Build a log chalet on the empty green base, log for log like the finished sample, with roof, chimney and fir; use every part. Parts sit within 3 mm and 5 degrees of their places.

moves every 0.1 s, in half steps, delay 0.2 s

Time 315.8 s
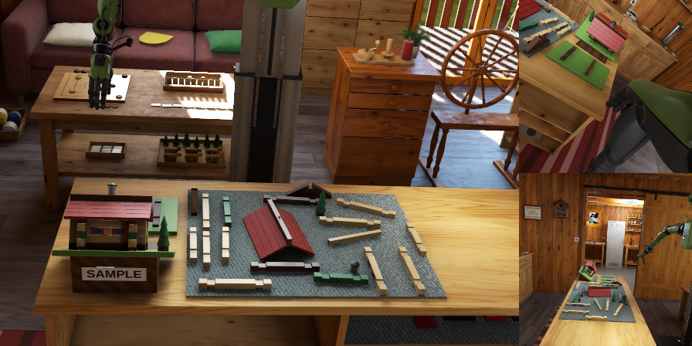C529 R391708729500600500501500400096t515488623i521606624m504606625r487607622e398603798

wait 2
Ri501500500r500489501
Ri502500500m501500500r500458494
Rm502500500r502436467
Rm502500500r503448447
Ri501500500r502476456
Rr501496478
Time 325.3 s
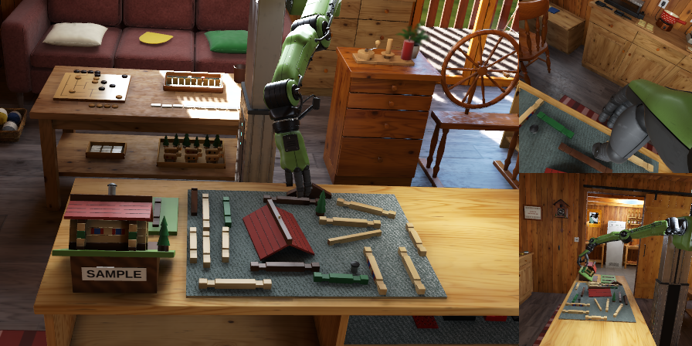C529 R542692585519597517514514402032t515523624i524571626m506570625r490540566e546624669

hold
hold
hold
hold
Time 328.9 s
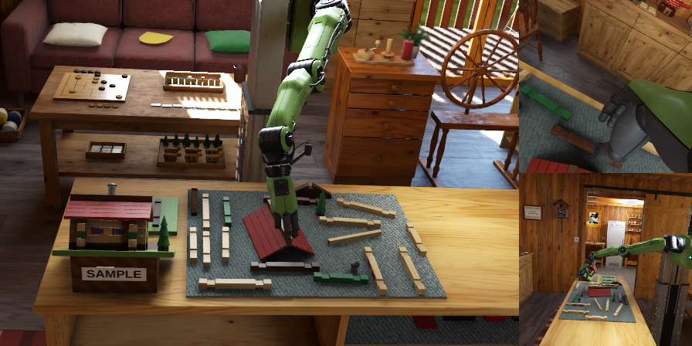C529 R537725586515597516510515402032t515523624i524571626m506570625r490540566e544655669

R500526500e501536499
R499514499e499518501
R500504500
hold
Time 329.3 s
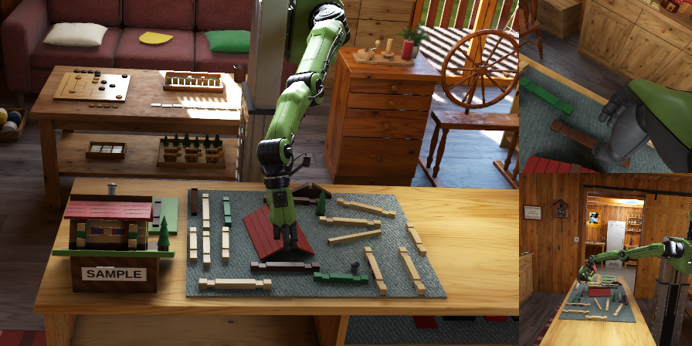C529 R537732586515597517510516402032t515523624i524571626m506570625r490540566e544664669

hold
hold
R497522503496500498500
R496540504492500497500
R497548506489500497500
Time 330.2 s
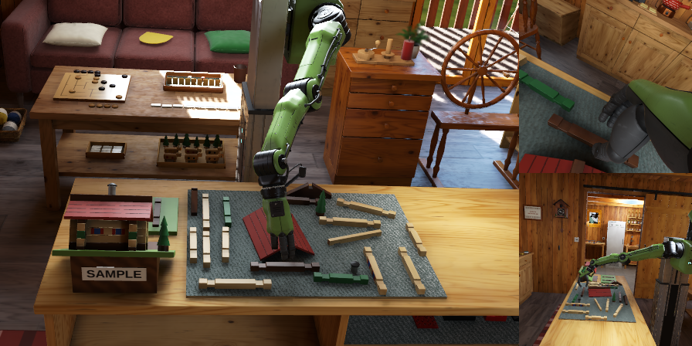C529 R536740586517598511510510401032t515523624i524571626m506570625r490540566e543670671

hold
R500516497494500503500
R500534497489500502500
R501542499488500505500
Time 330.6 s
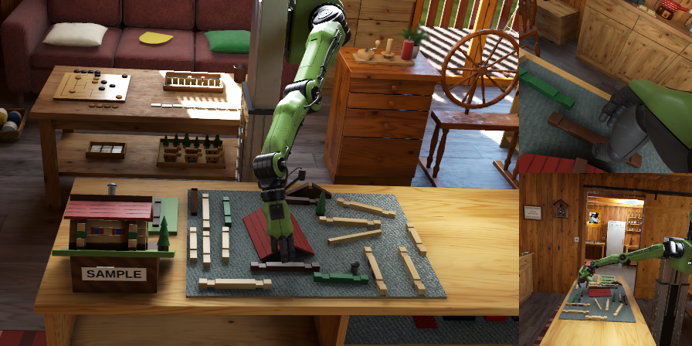C529 R536742586518598509510508401032t515523624i524571626m506570625r490540566e543671671

R501540501491500505500
R501532501494502505500
R500524503494502505500
R500512500
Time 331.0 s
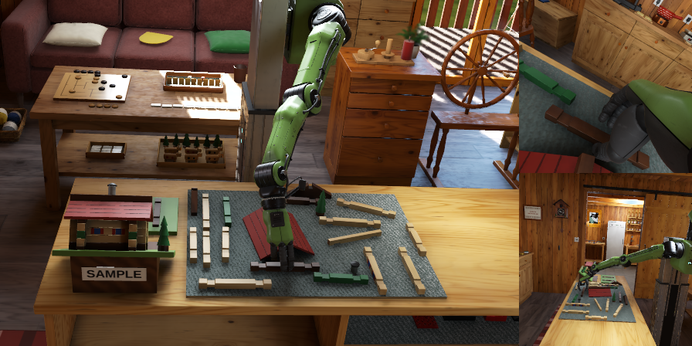C529 R536749585515599503510501401033t515523624i524571626m506570625r490540566e544675673

hold
hold
Rt500504500i500495500m500496500
Rt500505500i500494500
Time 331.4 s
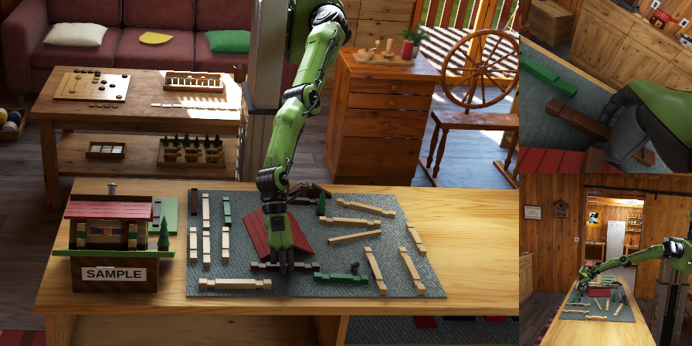C529 R536753586512599499509498400032t515523624i524571626m506570625r490540566e543676673

Ri500494500m500496500
Rt500504500i500494500m500496500
Rt500504500i500494500m500496500
Rt500504500i500494500m500496500
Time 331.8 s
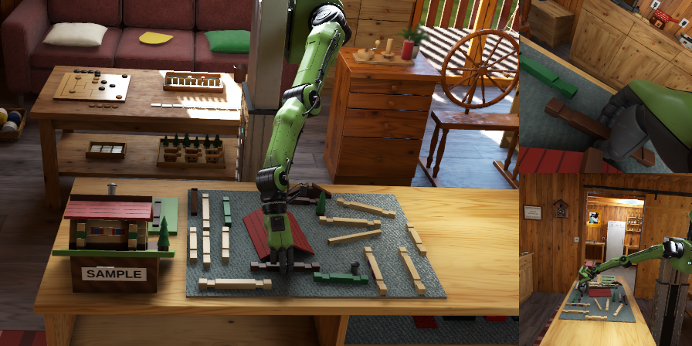C529 R536753585512599499509498400024t515527624i524565626m506567625r490540566e543676673

Rt500504500i500494499m500496500
Rt500499500i500499499m500496500
Rm500496500
Rm500498501
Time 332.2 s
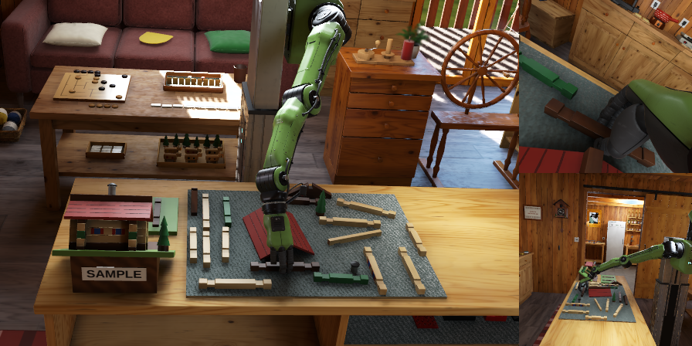C529 R536753585512599499509498400016t515530625i524560626m506562625r490540566e543675673

Rt501507499i499496500m500500499
Rt501513497i499494499m500498499r500501498
R501500501t501516496i499493498m500496498r500500497
R500486500503500497500i499492497r500500497
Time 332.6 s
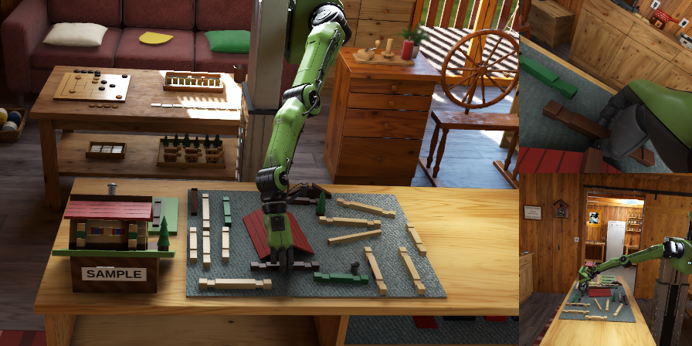C529 R536753585512599499509498400016t515529625i524560625m506560625r490540566e543675673

R499472499506498495500m500495498r500500497
R499464499507498493500t502513496r500500497
R500466500506500495500
R500478500504500496500r500501497
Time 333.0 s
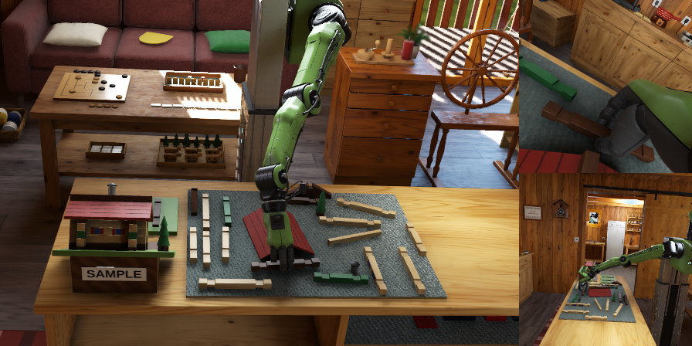C529 R536751585513599501510500400013t514531624i524559625m506561625r490540563e543675673

hold
hold
Rr500501498
hold
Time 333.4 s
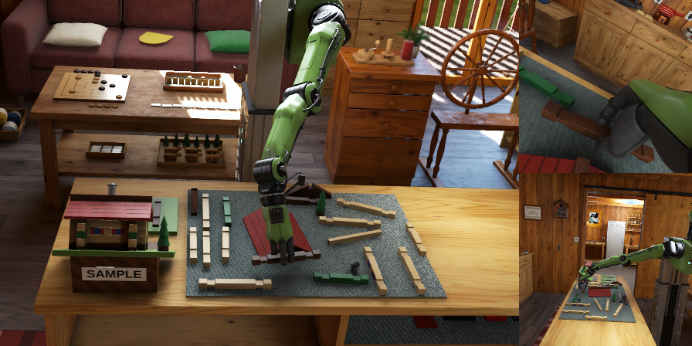C529 R536746586517598505510503401013t515531624i524559625m507561625r490541559e544674672

R500492500e500492500
R500482500t503513496r500501498e500480500
R500468500e500468500
R499458501e500460500
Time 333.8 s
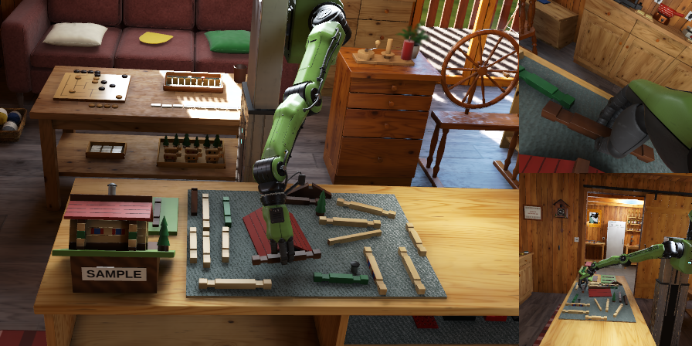C529 R536745585517598505510503401013t515531624i524559625m507561625r490542557e544673672

R499448501e500454500
R501444501e501452499
R501448501e501452499
R501452501e500452500
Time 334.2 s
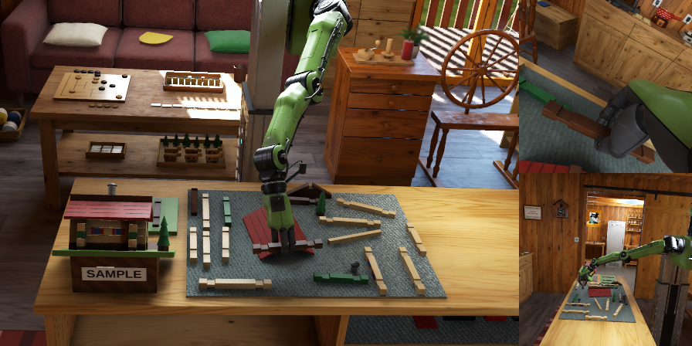C529 R536735585517598505511503401013t515531624i524559625m507561625r490543555e544665672

R500454503e500454500
R500452503e500452500
R500454503e500454500
R501452501e500452500
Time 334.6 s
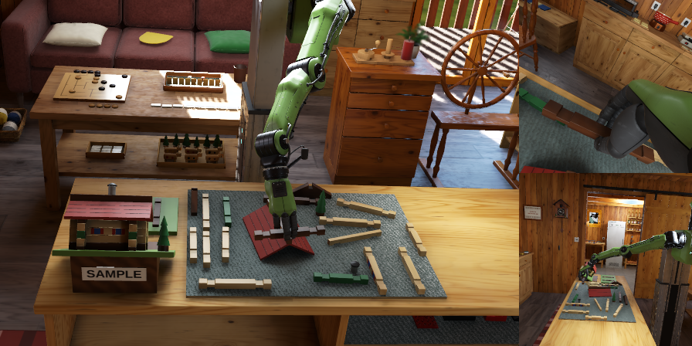C529 R536725585517598505511504401013t515531624i524559625m507561625r490543555e544655672

R501452501e500452500
R501452501e500452500
R500452503e500452500
R500452503e500454500
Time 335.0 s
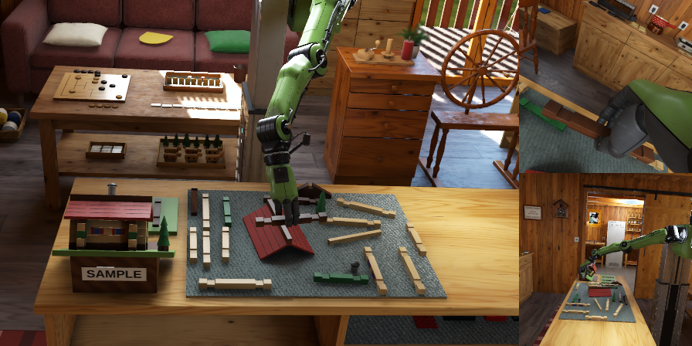C529 R536715585517598505511504401013t515531624i524559625m507561625r490543555e544645672

R500456503e500454500
R501466501e499456501
R501478501e499468501
R500490500
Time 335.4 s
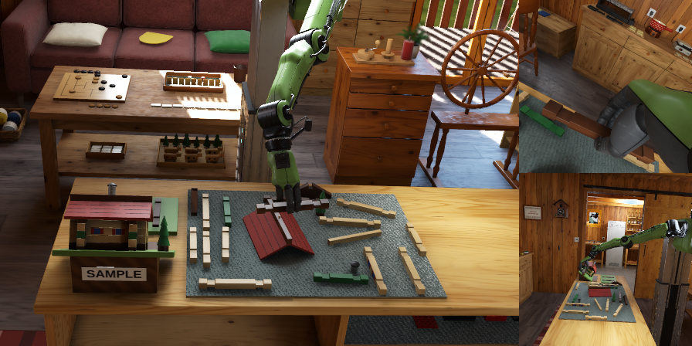C529 R536706585517598505511504401013t515531624i524559625m507561625r490543555e544635672

hold
hold
R514508498500498503500
R531520499501496504500
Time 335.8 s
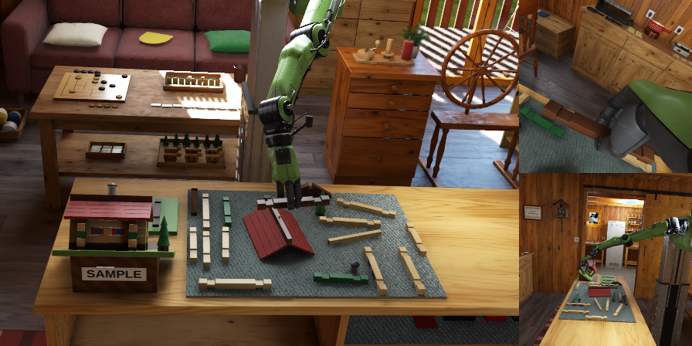C529 R536704586517598505510503401013t515531624i524559625m507561625r490543555e544632672

R558538501498496504500
R577554508494496505500
R594562517493496507500
R601562528491496505500i498491497m499494498
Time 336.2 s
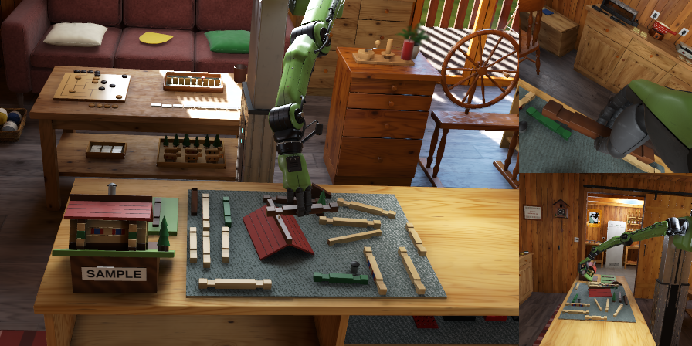C529 R543708585515599505512503401013t515531624i524559625m507561625r490543555e544630671

R604558540490496504500
R604552552488496505500
R599542564488498505500
R597532574490498504500
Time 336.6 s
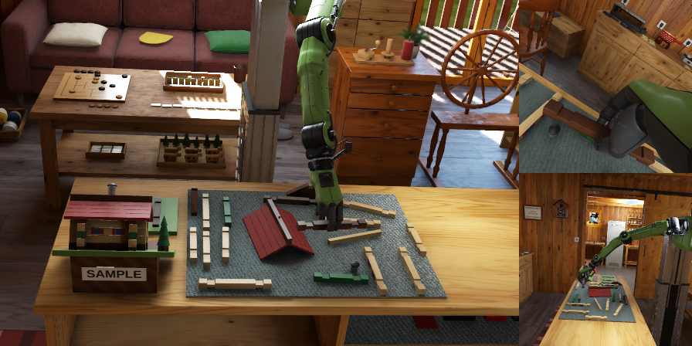C529 R566723592510599499515497401013t515531624i524559625m506560625r490543555e547626669

R594522582489496502500
R589514589489496502500
R583502597489498502500
R574490603489498502500
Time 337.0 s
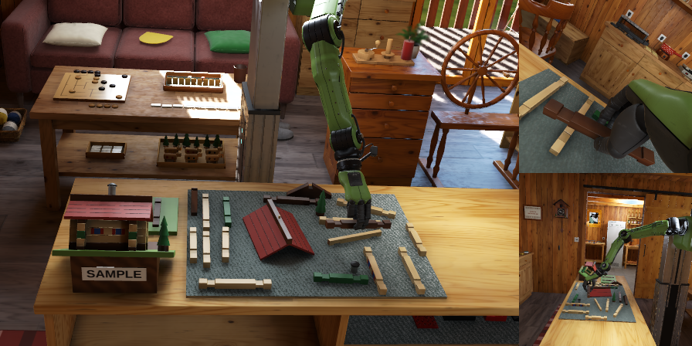C529 R586729608507599490518489402013t515531624i524559625m506560625r490543555e551624667

R564478606489496502500
R554472605489498502500
R542468594490498504500
R530468581491498502500
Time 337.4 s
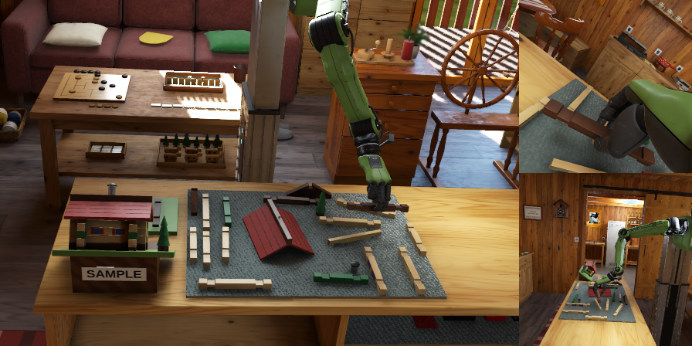C529 R600727626506598483519482404013t515531624i524559625m506560625r490543555e555621666

R521470565494498503500
R513474550496500501500
R507484529
R504494510500500500500
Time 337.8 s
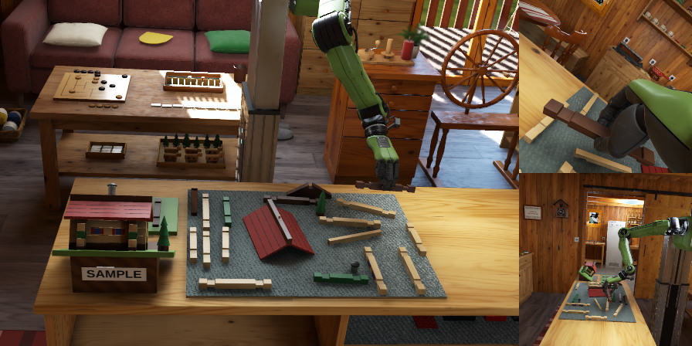C529 R607720645504597475521475405013t515531624i524559625m506560625r490543555e557621666

hold
hold
Rt501513497m500496498
hold
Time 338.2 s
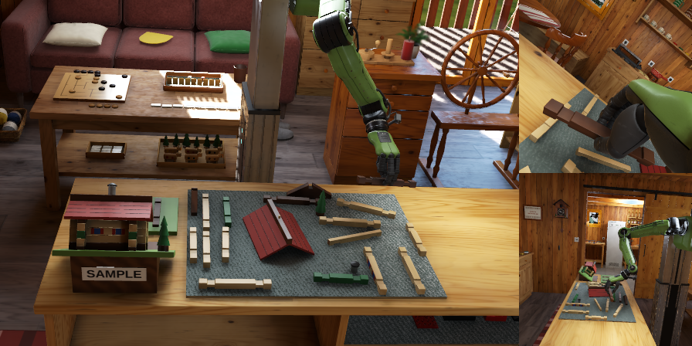C529 R608718647504597475521474406013t515531624i524559625m506560625r490543555e558621666

B499500500
B494500500
B487500500
B480500500
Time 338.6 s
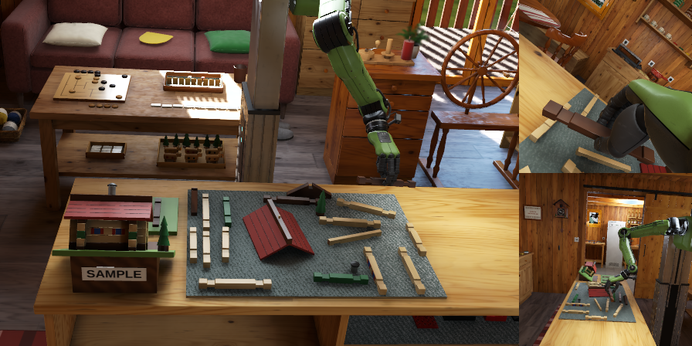C529 R608718647504597475521474406013t515531625i524559625m506560625r490543555e557621666

B474500500
B468500500
B462500500
B456500500
